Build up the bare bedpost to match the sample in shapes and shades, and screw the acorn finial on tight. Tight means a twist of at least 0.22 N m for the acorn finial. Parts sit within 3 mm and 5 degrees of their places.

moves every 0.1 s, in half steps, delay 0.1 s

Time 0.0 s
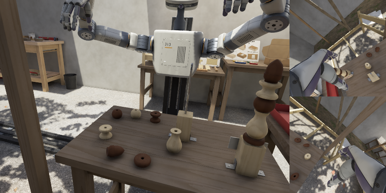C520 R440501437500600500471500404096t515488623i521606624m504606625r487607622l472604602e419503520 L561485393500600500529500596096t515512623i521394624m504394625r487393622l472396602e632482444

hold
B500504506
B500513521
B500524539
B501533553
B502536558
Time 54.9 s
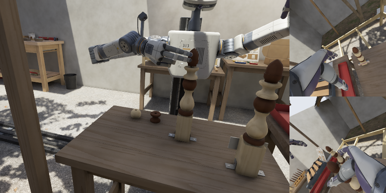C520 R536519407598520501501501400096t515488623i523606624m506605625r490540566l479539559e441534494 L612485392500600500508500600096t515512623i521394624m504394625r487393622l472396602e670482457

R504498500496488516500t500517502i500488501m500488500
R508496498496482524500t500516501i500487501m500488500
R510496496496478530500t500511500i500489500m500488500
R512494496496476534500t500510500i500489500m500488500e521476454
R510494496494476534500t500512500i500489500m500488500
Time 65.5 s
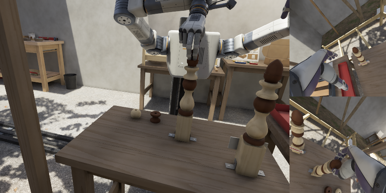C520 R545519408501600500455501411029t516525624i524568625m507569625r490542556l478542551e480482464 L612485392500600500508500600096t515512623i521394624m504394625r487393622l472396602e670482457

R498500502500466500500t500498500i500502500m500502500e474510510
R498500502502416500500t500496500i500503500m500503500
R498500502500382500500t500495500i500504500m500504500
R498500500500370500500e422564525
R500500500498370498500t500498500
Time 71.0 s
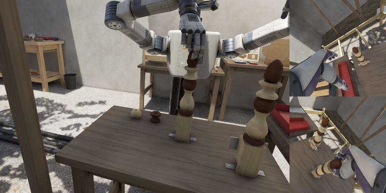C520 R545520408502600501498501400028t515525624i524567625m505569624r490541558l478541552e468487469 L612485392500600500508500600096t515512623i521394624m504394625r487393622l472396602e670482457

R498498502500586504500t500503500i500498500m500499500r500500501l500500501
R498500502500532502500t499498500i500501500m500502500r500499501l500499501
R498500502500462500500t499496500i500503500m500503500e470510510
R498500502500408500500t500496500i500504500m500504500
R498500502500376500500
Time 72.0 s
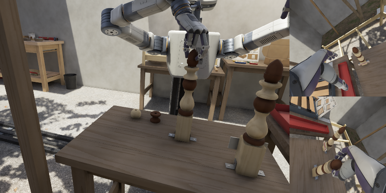C520 R545520409500600501563501423038t514520624i525574626m505574625r490540559l478540553e463494469 L612485392500600500508500600096t515512623i521394624m504394625r487393622l472396602e670482457

R498502498500372498500t501505500i499495500m501499500r500500506
R500502498500370498500t500504500m501496500r500500504
R502500500500370498500t500506500i500494500m500495500
R502500500500376498500t500501500i500499500m500495500e593506441
R502500500500408500500i500499500m499500500
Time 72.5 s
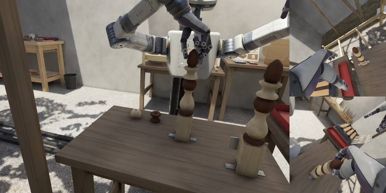C520 R545520408501600500599499513031t515523625i524569626m506571625r490540566l479539560e472507458 L612485392500600500508500600096t515512623i521394624m504394625r487393622l472396602e670482457

R502500500500448500500t500508498i499496499m500497499r500500499l500500499
R500500502500480502500t500517496i499492498m500494498r500500497l500500497
Rt501522494i499489497m500492497
Rr500500497l501500497
Rm500491497r500500497l501501498
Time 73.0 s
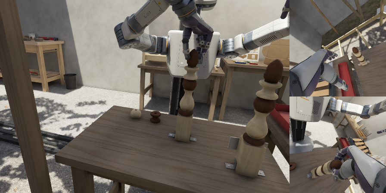C520 R545520408501600501589499545029t516524624i524567625m506569625r490540563l479539557e483507453 L612485392500600500508500600096t515512623i521394624m504394625r487393622l472396602e670482457

Rl501501498
R502498500500524500500r500500497l500500498
R502498500500568502500l500500498
R500498500500610502500t501521494r500501497l500500498e411494553
R500500500500628500500t500515497i499494499m500495499l500501498
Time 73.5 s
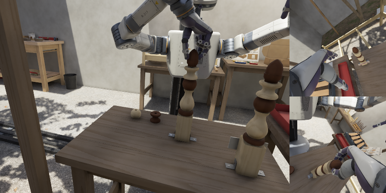C520 R545520408500600501598500521029t516524624i524567625m506568625r490540559l479540554e479507455 L612485392500600500508500600096t515512623i521394624m504394625r487393622l472396602e670482457

R500500500500630500500t501516496i498493498m500494498l500501498
R500500500500626500500t501518496i498492498m500493498r499501498
R500500500500626500500t502520494i498490497m500491497l500501499e467446544
R498500500498624500500r499501499
R498500500500626500500t503520494r500502499
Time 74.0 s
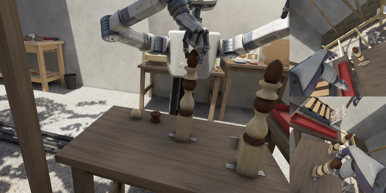C520 R545520408500600501569501428028t515525624i524567625m506569625r490542556l478541551e463501467 L612485392500600500508500600096t515512623i521394624m504394625r487393622l472396602e670482457

R498500500500628502500
R498498498502630502500e564428483
R498498500502630502500
R498498500500618502500t501512497i499493498m500494498
R498498502500580504500t500502500i500499500m500499500
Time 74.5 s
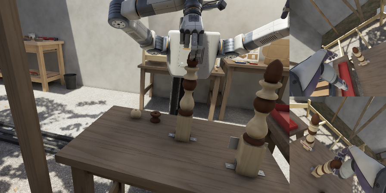C520 R545520408502600501485501401028t517525624i524568625m506569625r490543556l478542551e473486466 L612485392500600500508500600096t515512623i521394624m504394625r487393622l472396602e670482457

R498500502500526502500t499498500i500502500m500502500e522484496
R496500502502456500500t500497500i500504500m500504500
R496500502500402500500t499495500i499506500m500505500r500499501l500499501
R496500502500376500500t499495500i499505500m500505500r500499502e414560529
R500500500498370500500t499497500i499503500m500501500r500498506l501498505
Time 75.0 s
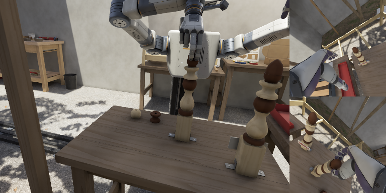C520 R545520408500600501489501401038t516521624i524573625m506575625r490543556l478541551e474485466 L612485392500600500508500600096t515512623i521394624m504394625r487393622l472396602e670482457

R502500498500370498500r500499504l500499503
R502500498500372498500r500499507l501499505
R498500498500376496500r500499505l500499504e488562486
R498500498498374496500t500501500i500499500l501499504
R500500498498372496500t500507499i500497499m500498499
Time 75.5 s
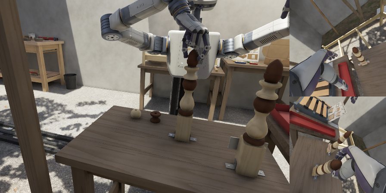C520 R545520408500600501578501438041t515519624i524575625m506575625r490540565l478539558e463500467 L612485392500600500508500600096t515512623i521394624m504394625r487393622l472396602e670482457

R502500500498370498500t500505500i500494500m500494500r500500501
R502500500500370498500t500504500m500490500e581516441
R502500500500378500500t500503501m500496501
R502500500500414500500t500499500i500495500m500501500
R500500502500460500500t500504499i500498500m500498499
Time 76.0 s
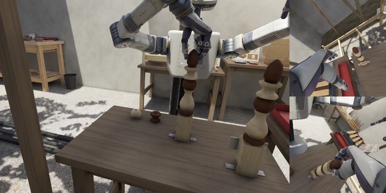C520 R545520408501600500595499532032t515523625i524569625m506569626r490540566l479539559e477507456 L612485392500600500508500600096t515512623i521394624m504394625r487393622l472396602e670482457

R498500500500532500500t500512497i499495499m500494498r500500498l500501498
R498500500500588502500t501519495i499494498m500491497r500500497l501500497e426496543
R498500500500622502500t501514497i499495498m500493498l501500497
R500500500500630500500t501515497i499493498m499491498r500500497l501500497
R500500500500628500500t502516496i499491498m499490497r500500497e435466559
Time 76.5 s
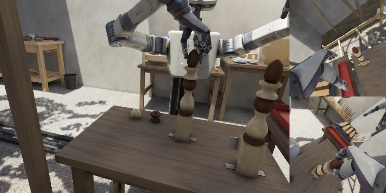C520 R545520408500600501599500489029t515524624i523568625m507569625r490540563l479539556e472506459 L612485392500600500508500600096t515512623i521394624m504394625r487393622l472396602e670482457

R500500500500628500500t502519495i499490497m499488496l500500498
R498500500500626500500i499490498r500500497l500500498
R498500502500626500500l500500498
R498500502500628500500r500501497l500501498e530428508
R498500502500630502500
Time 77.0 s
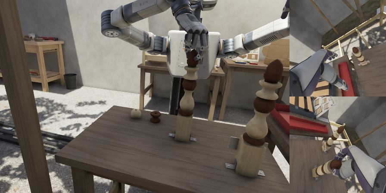C520 R545520408501600501544501410028t515525624i524567625m506569625r490540559l479539553e463496469 L612485392500600500508500600096t515512623i521394624m504394625r487393622l472396602e670482457

R498500502500632502500
R498500502500626504500t502515496i499492498m500491497l500501499e590436473
R498498502500596502500t500506499i499497499m500496499l500500499
R498498504500552502500t499499500i500501500m500501500l500500501
R498500504500482502500t499497500i500503500m500503500r500500501l500499501
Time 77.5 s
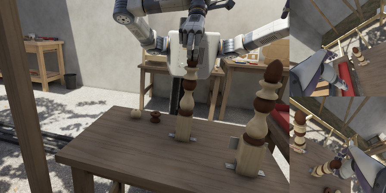C520 R545520408501600500459501409029t516524624i524568625m506569625r491541557l479541552e479481465 L612485392500600500508500600096t515512623i521394624m504394625r487393622l472396602e670482457

R498500502500422502500t500495500i500504500m500504500
R498500502500384500500t500495500i500506500m500505500r500499504l500500502e416552527
R498500500500372498500t500497500i500505500m500503500r500499504l500500502
R500500500498372498500i500503500l501499505
R500500498498372498500i499500500r500500502
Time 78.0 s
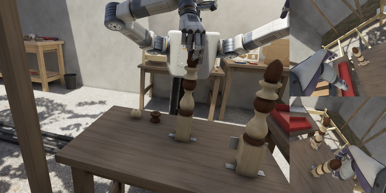C520 R545520409500600501522501402041t515519624i524576626m506575625r491540561l478540554e468488468 L612485392500600500508500600096t515512623i521394624m504394625r487393622l472396602e670482457

R500500498498374498500i500499500r500500502l500500504e480560492
R500500498500374498500t500503500i500497500m500498500r499500504
R500500498500374498500t500504500
R500500500500372498500t500501500
R500500500500370498500t500504500i500494500m500495500
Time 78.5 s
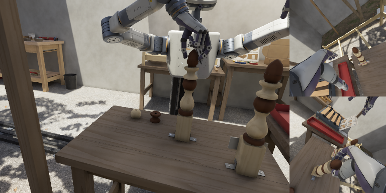C520 R545520408500600501594500466037t515522624i524573626m506574625r490540566l478539559e465502465 L612485392500600500508500600096t515512623i521394624m504394625r487393622l472396602e670482457

R502500500500370498500t500504500m500495500e591510441
R502500500500396498500i500494500m500495500
R502500500500438500500t500501500i500498500m500499500
R500500500500506502500t499510498i499496499m500497499r500501498l501500499
R500500500500570504500t500518496i499493498m500494498r500500497l501500497
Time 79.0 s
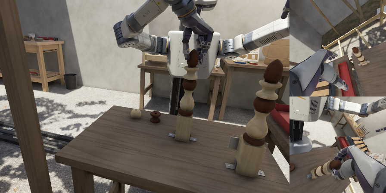C520 R545520408502600501591498542031t516522625i524568626m506569626r490540566l478539559e481506454 L612485392500600500508500600096t515512623i521394624m504394625r487393622l472396602e670482457

R498500502500614502500t500519495m500493497e409494555
R500500502500628500500t502519495i499491498m500492497r500500497
R500500500500628500500t503520495i498490498m500490497r500500497l501501498e427466563
R500498500500626500500t503520495i498489497l501501498
R500498500500626500500r500500497l500500498
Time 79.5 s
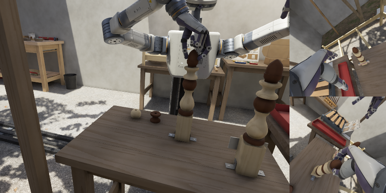C520 R545520408500600501590500457028t514525624i524567626m506569625r490540561l479540555e466503464 L612485392500600500508500600096t515512623i521394624m504394625r487393622l472396602e670482457

R500500500500626500500t503520494l500500498
R500500500500626502500r500501497l500500498e522426514
R500500502500628502500
R500498502500632502500t504520494r500501498l500501498
R498500500500632502500
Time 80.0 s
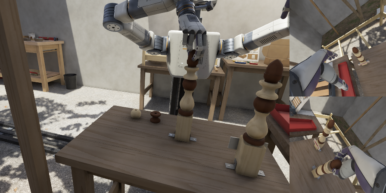C520 R545520408502600501512501401028t514525624i524568626m506569625r490541558l478540553e466489469 L612485392500600500508500600096t515512623i521394624m504394625r487393622l472396602e670482457

R498498502500606504500e584446475
R498498502500562504500i498488497r500501499l500501499
hold
hold
Rt502517496i498489497m500491497r500502499
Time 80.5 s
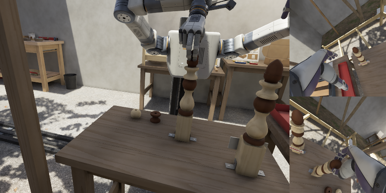C520 R545520408501600500456500410028t516525624i524568626m506569625r490541556l478542551e480479466 L612485392500600500508500600096t515512623i521394624m504394625r487393622l472396602e670482457

R500498502502502502500t501513497i499492498m500493498r500501500
R500498502502508502500t500505499i499497499m500498499
R500500502500506500500t500499500i500501500m500501500r500499500
R500500502500464500500t500497500i500503500m500503500r500499500
R500500502500414500500t500495500i500505500m500505500
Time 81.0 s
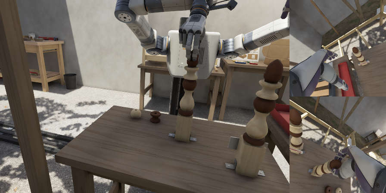C520 R545520408501600500453500412031t516524624i525570626m506570626r490542556l478542551e481479465 L612485392500600500508500600096t515512623i521394624m504394625r487393622l472396602e670482457

R498500502500382500500t499495500i499506500m500505500r500499504l500498503e412556529
R496500500500372498500i499504500m500504500l500499503
R498500500500372498500m500501500r500499507l501498506
R500500498500374498500l501499503e458568502
R500500498498376498500i500499500r500500504l500500502e484574482
